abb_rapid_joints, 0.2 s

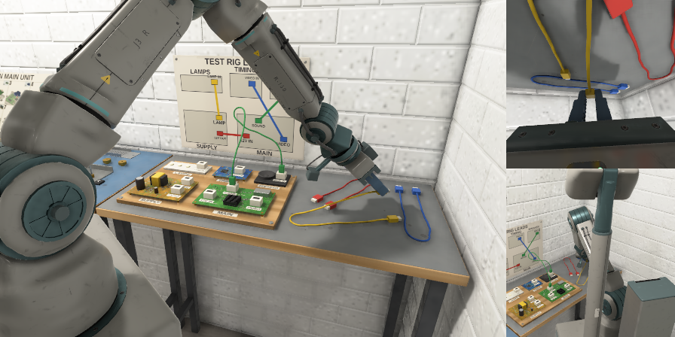R joints -20 45 -28 104 73 -7 -37, 703 -91 863, 59 -38 -71, 54 84 -1, 14. Torso joints 479. Base. Camera 50 -413 1204, 59 70 -40, 76 -65 -1
MoveAbsJ [-19.8,45.1,-27.5,103.7,73.5,-7.5,-37.2], vmax, fine, tool0;
g_MoveTo 13.9;
Set_torso [478.6];
Set_base [0.0,0.0,0.0];

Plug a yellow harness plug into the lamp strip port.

MoveAbsJ [-22.9,39.0,-27.2,110.6,68.4,-6.7,-41.2], vmax, fine, tool0;
g_MoveTo 0.0;
Set_base [-0.3,0.0,0.0];
